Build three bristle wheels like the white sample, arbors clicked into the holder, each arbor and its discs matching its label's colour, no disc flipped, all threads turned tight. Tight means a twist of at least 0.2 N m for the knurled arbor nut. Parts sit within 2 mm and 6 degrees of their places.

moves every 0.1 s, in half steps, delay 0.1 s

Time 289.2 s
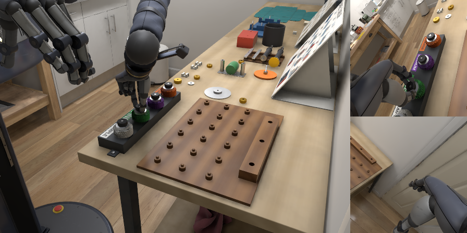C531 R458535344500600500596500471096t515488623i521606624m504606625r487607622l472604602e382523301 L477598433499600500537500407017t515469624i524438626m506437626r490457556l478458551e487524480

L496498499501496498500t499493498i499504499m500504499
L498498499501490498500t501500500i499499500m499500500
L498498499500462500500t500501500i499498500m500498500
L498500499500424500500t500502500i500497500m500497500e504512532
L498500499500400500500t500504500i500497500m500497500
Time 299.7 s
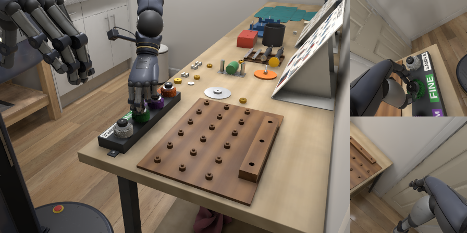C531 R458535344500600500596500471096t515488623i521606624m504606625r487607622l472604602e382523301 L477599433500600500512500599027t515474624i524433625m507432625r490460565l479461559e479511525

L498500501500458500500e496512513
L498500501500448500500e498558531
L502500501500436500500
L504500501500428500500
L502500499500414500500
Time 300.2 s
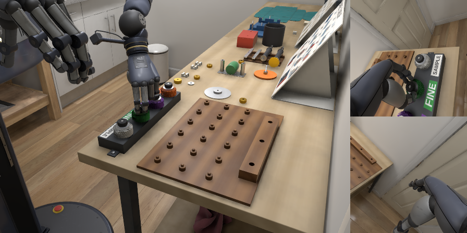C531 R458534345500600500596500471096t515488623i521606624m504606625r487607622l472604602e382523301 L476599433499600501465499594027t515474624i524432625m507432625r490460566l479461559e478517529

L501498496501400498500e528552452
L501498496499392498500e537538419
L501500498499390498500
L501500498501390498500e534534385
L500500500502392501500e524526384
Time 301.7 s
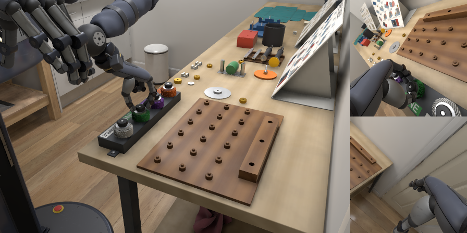C531 R458535344500600500596500471096t515488623i521606624m504606625r487607622l472604602e382523301 L477599432500600500415500448027t515474624i524433625m507432625r490460566l479461559e488527487

L499500502500516500500i500504500m500504500e497468497
L499498502500526500500t500497500i500503500m500501500
L499500502500558500500t500495499m500502499
L500500500500588500500t501482495i499508498m500508497r500500497l500499498
L499500502500604500500t502471489i498513495m499514494l501500497
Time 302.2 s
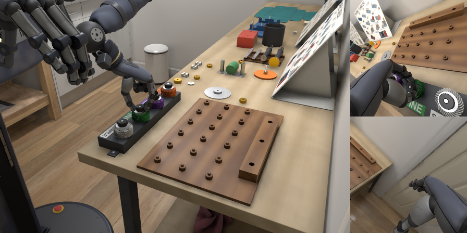C531 R458535344500600500596500471096t515488623i521606624m504606625r487607622l472604602e382523301 L477599432500600500402500479019t516471624i524437625m506436625r490460566l479461559e487520490

L501500502500608500500t502473489r500500497l501500497
L502498501500608500500t501477491i498509496m500511495r500500497l501500498e475470607
L502498501499606502500t501474490i498511496m500512495r500500497l500500498
L502498501499606502500t501472488i498513495m500513494r500500497l500500498e465460582
L502498501498602501500r500500497l500500498e467446543
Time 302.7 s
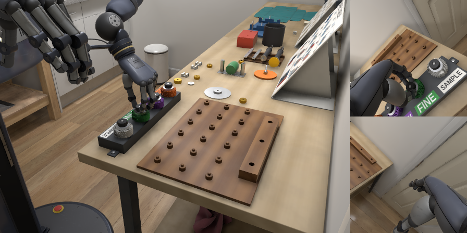C531 R458534344500600500596500471096t515488623i521606624m504606625r487607622l472604602e382523301 L476599433500600501429499570016t517469624i524438625m505437624r490460561l479461555e483513515

L502498499498574499500l500499498
L502498499498540499500r500499498l500499498
L503498497499524502500
L503498497499522502500
L503498497500522500500t500474489i497512495r499499499l500499499
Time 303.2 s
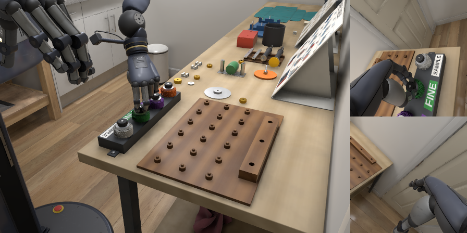C531 R458534344500600500596500471096t515488623i521606624m504606625r487607622l472604602e382523301 L476599433500600500473500596016t517469623i524438624m505437624r490459558l479460552e478502520

L503498497500520500500
L502498499500520500500t499475490i497512496m501512495r500499499e496476476
L502498499500520500500e498486485
L502498499501520502500t500473489r500499499e500494492
L502498499502522501500e502502499
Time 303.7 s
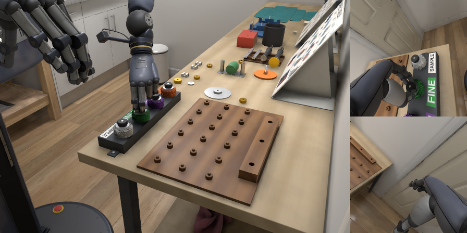C531 R458534344500600500596500471096t515488623i521606624m504606625r487607622l472604602e382523301 L476599433500600500493500600017t516469623i523438625m506437625r490458557l478459551e477496515

L503498497500522500500t499475490
L501498496498522499500
L501498496498522499500
L502498499500524500500t499476490i499510496m499511495
L503498497500524500500t499476491
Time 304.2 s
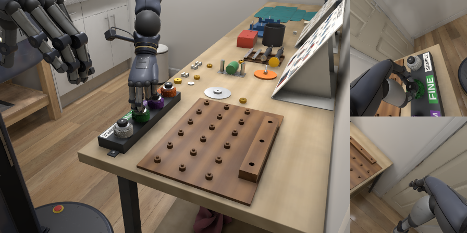C531 R458534345500600500596500471096t515488623i521606624m504606625r487607622l472604602e382523301 L476599433500600500512500599017t516470624i523439625m507437625r490458556l478459551e478503520

L501498496500522500500m499511495e504552524
L501498496500522500500t500475490
L501498496500522500500t500474489m500511495e504540509
L501498496501522498500
L501498496501542498500t500473489i498511496m500512495
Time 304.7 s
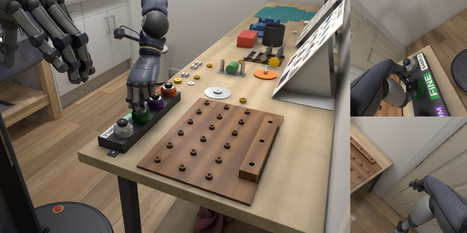C531 R458535345500600500596500471096t515488623i521606624m504606625r487607622l472604602e382523301 L477599433500600500532500595016t516470623i524439624m506437624r490458556l478459551e479515525

L501498496500572500500t500472488m500513494
L501498496500594500500
L501498496500604500500e528530427
Re496498499 L501498496502608501500
L499496496502610501500
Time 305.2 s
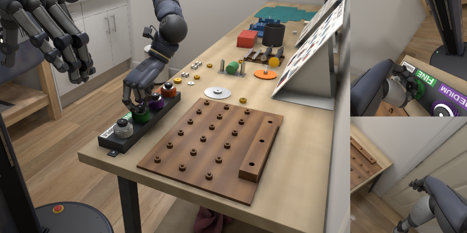C531 R458535345500600500596500471096t515488623i521606624m504606625r487607622l472604602e382524301 L477599433500600499587500549016t516469623i524439624m506437625r490458556l478459551e484526517

L499498496500610500500
L499498496500610500500e512502404
L497496497502610499500t500473489m499513494
L497496497502608499500e502490418
L497496497502608499500
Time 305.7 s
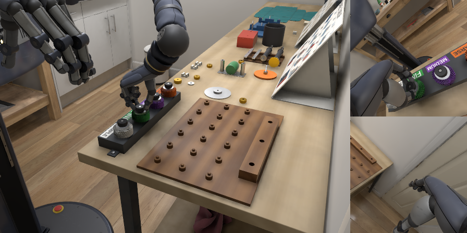C531 R458535344500600500596500471096t515488623i521606624m504606625r487607622l472604602e382523301 L477599433500600499588500453016t516469623i524439624m506437625r490458556l478459551e488527493

L497496497501610498500t499474489e495482434
L497496497501590498500
L496496499502548499500
hold
hold
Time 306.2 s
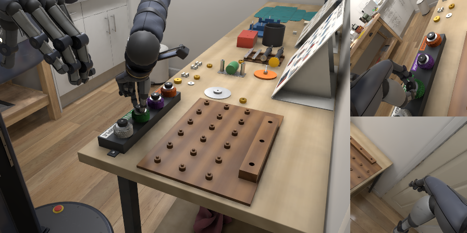C531 R458535344500600500596500471096t515488623i521606624m504606625r487607622l472604602e382523301 L477599433499600500537500407016t516469623i524438625m506437625r490458556l478459551e487524480

hold
L496496499501496498500t499485495i498506498m500507497
L498498499501484498500t500499500i500501500m500501500
L498498499501448498500t500501500i500499500m500499500
L496498499501412498500t500502500i500498500m500498500e504512538
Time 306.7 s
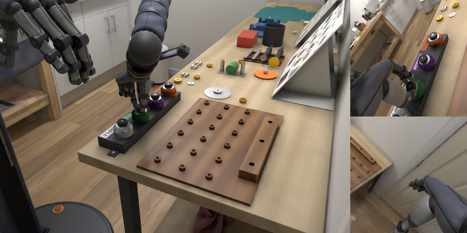C531 R458535344500600500596500471096t515488623i521606624m504606625r487607622l472604602e382523301 L477599433499600500546500411019t516470624i525437625m506436625r490458556l478459551e487525481

L498500499500394500500t500502500i500497500m500498500
Re498500499 L500500500500392500500m500498500e502508569
L501500502500392500500
L501498502500392500500e493500585
L499500502500392500500t500501500r500500501l500500501
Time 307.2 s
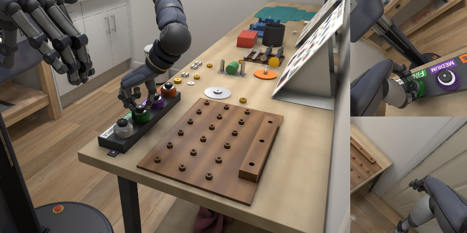C531 R458535344500600500596500471096t515488623i521606624m504606625r487607622l472604602e382523301 L477599432500600500599500487024t516473624i525434625m506433625r490458556l478459551e488528496

L499500502500394500500
L499500502500394500500e476490595
Re502500501 L499500502500394500500
L498500501499400498500e471466567
L498502501501410498500r500501501l500501501
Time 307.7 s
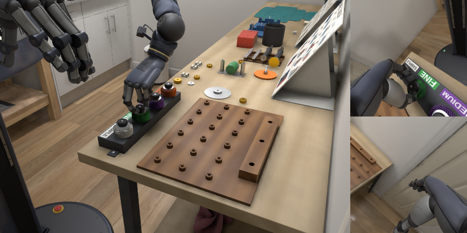C531 R458535344500600500596500471096t515488623i521606624m504606625r487607622l472604602e381522301 L477599432499600501565500576025t515474624i525434625m506433625r490458557l478459552e483526519

L500498500500424500500
L498500499498444499500e490444508
L500500500498456499500e495436488
L500500500500460500500l501500500
L498500499502462501500r500500501l501500501e495452480
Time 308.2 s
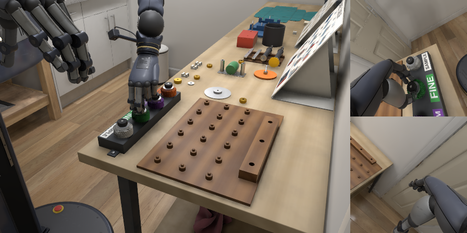C531 R458534344500600500596500471096t515488623i521606624m504606625r487607622l472604602e382522301 L477599433500600500513500599025t515474624i525434625m506433625r490459558l478460553e479512525

L498498499500462500500i499499500m500499500r500500502e496492501
L498500501500454500500l500500502e497552534
L499500502500442500500r500500502e498594545
L504500501500436500500r500500502l500500502e498606537
L504500499501426498500t500500501i500499500r500500502e505598514
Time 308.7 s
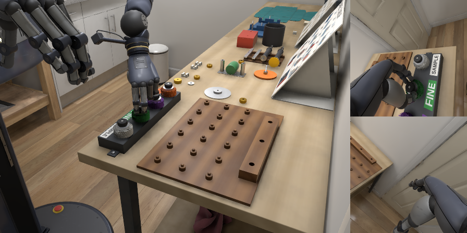C531 R458534344500600500596500471096t515488623i521606624m504606625r487607622l472604602e382523301 L476599433499600501470499596026t515474624i524433625m506432625r490459561l478460555e478516528

L502500499501408498500r500500502l500500502
L501498498499418498500r500500502
L499498498499458498500r500500502l500500502
L500500500500488500500r500500502
hold
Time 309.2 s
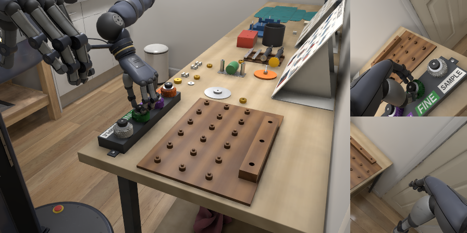C531 R458535344500600500596500471096t515488623i521606624m504606625r487607622l472604602e382523301 L477598432500600500423500564027t515474625i524432625m506432625r490459564l478460558e481533525

Lr500501501l501501501
Lr500501501
L499500498500502500500t500495499i500503500m500503500r500501501l501501501
L499500498500504500500t500494499i500504500m500504500
L500500500500508500500t500499499i500504500m500504500
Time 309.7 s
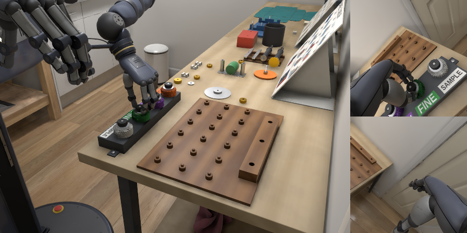C531 R458535344500600500596500471096t515488623i521606624m504606625r487607622l472604602e382523301 L477599432500600500424500564024t515473625i524434625m506434625r490460566l479461559e481533525

L502500501500516500500i500504500m500504500
L502500501500526500500i500502500m500502500
L500500500500550500500t500488498i499503499m500503499r500500499l500500499e486476529
L498500501502576501500t501477494i498507498m500507497r500500497l500500497e484448529
L499500502500578500500t502471490i498511496m499511495
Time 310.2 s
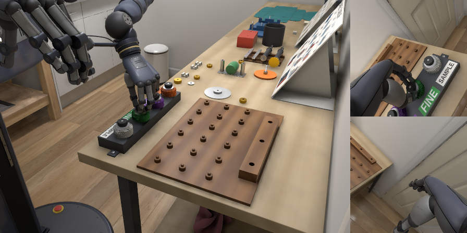C531 R458535344500600500596500471096t515488623i521606624m504606625r487607622l472604602e382523301 L477599433500600501446499584019t516471624i524438625m506437625r490460565l479461559e479531529

L500500500498566501500t501474490i498512495r500500497l501500497e495448505
L501498498499558502500t501474490i498514495m500513494r500500497
L501498498500556500500t500474490r500500497l501499498
L502498499500556500500r500500497l500499498e505500491
L501498498500556500500e504542499
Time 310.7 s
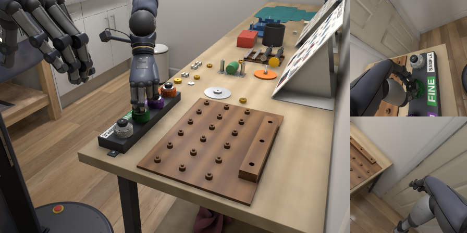C531 R458535344500600500596500471096t515488623i521606624m504606625r487607622l472604602e382523301 L477599433500600501502499600017t517469624i523438625m506437625r490460561l479460555e478517529

L501498498498556499500r500499497l500500498e505564504
Re500498500 L501498498498560499500e508570494
L501500498500578500500
L499498498500598500500t499473490r499499499l500499499
L499498498499606502500
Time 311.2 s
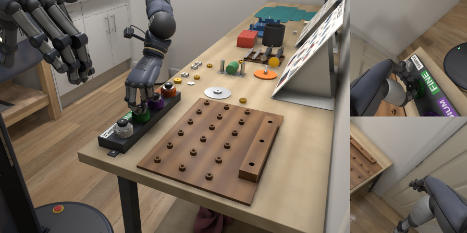C531 R458534345500600500596500471096t515488623i521606624m504606625r487607622l472604602e382523301 L477599433501600500559499581017t517469624i524438625m506437625r491459557l479460552e480531527

L499498498499606502500
L499498498502608501500r500499499l500499499e528506406
L499498498502608499500
L499498498502608499500e517492401
L498498499502606501500t497474490r500499499e511482408
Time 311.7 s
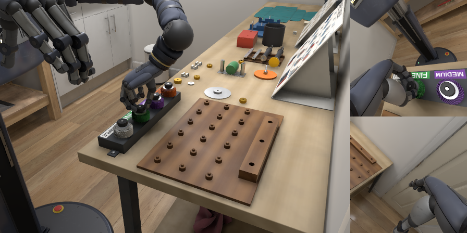C531 R458535344500600500596500471096t515488623i521606624m504606625r487607622l472604602e382523301 L477599433500600499600500497016t518469624i524437625m506438625r490458556l478458551e487535505

L498498499502606501500
L498498501502604499500t494475490e501486428
L500498500502594499500e500470440
L501498502502578499500t491475489m500511495e497458451
L501496502502562499500
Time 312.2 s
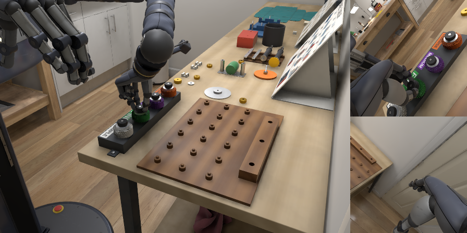C531 R458535344500600500596500471096t515488623i521606624m504606625r487607622l472604602e382523301 L476599432499600499561500420016t522468624i523436625m506439624r490457556l478458551e488530485

L503496503501546498500t488475490
L503496503500526500500
Lt486476489i499517494
hold
Lt485475489
Lt489482494i498511497m500507497
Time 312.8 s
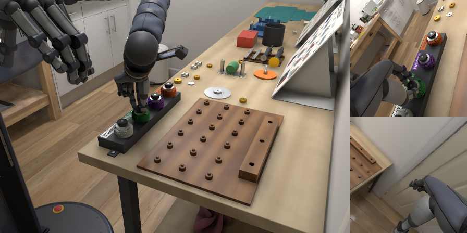C531 R458535344500600500596500471096t515488623i521606624m504606625r487607622l472604602e382523301 L476599432499600499538500407015t522468624i525436625m505440625r490457556l478458551e487527481

L503498503501504498500t497495499i499503499m500502499
Lt501501500i499499500m500499500
L501498502501504498500t500502500i500498500m501497500
Lt499503500i500497500m500496500
L502498501501502498500t499504500i500496500m500495500r500500501
Lt496513500i500488500m500486500r500501502l500501501
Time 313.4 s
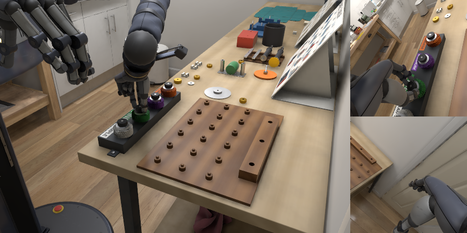C531 R458535344500600500596500471096t515488623i521606624m504606625r487607622l472604602e382523301 L477599432499600500536500407021t523471624i524433626m505436625r490457556l478458551e487526481

L500494500t495520500i500481500m501479500r500502506l501502505
L500486500500498500500t494525500i500476500m501475500r500501504l500502504
L499472502i500484500m501483500r500501507l501502504e499480502
L499458502502494501500l501502503e497456503
L501446502500484500500e495446503
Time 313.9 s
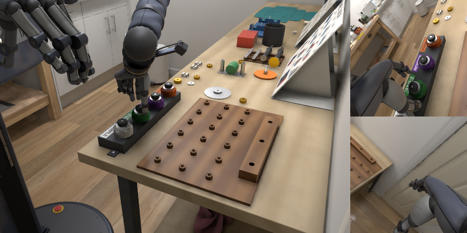C531 R458535344500600500596500471096t515488623i521606624m504606625r487607622l472604602e382523301 L477595432500600500536500407075t517497624i524407626m506408625r490459562l478461555e487524481

L505440505500472500500t499501500r500500502l500500502e495454517
L515438512500466500500
L523442521500464500500
L529448529500464500500l500499501
L533454532500464500500
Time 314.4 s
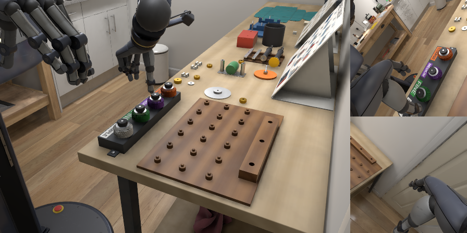C531 R458535344500600500596500471096t515488623i521606624m504606625r487607622l472604602e382523301 L480580435500600500558500418080t515501624i524406626m506406625r490460566l479462559e486514487

L534456534500466500500e495478542
L536458535500466500500
L531464529500470500500
L525472523500476500500
L513484514
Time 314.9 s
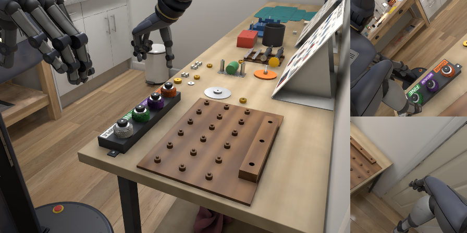C531 R458535344500600500596500471096t515488623i521606624m504606625r487607622l472604602e382523301 L489569443500600500580500440080t515501624i524406626m506406625r490460566l478461559e485509499

hold
L501500498500500500500
hold
hold
hold
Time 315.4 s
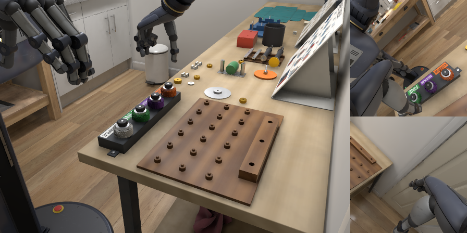C531 R458535344500600500596500471096t515488623i521606624m504606625r487607622l472604602e382523301 L490567445500600500583500445080t515501624i524406626m506406625r490460566l478461559e485509500

hold
hold
hold
hold
hold
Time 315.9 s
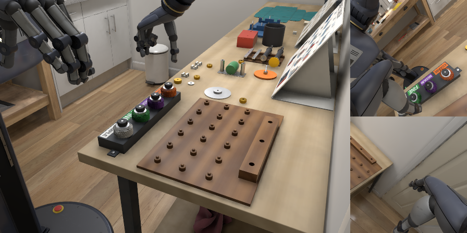C531 R458535344500600500596500471096t515488623i521606624m504606625r487607622l472604602e382523301 L490567445500600500583500445080t515501624i524406626m506406625r490460566l478461559e485509500

hold
hold
hold
hold
hold
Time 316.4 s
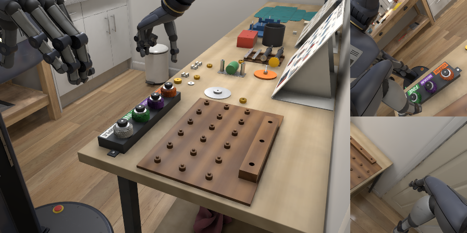C531 R458535344500600500596500471096t515488623i521606624m504606625r487607622l472604602e382523301 L490567445500600500583500445080t515501624i524406626m506406625r490460566l478461559e485509500

done
